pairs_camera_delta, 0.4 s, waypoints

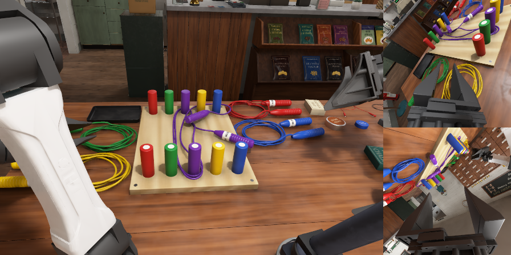R 339 -53 580, -94 19 28, -29 -4 -95, 75. L -222 7 520, 58 -9 81, 37 91 -17, 28. Camera 416, 4 -84 -54

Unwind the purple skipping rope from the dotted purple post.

L: position x=+50 y=-16 z=+30 rotation rx=-0.6 ry=+4.3 rz=+26.8
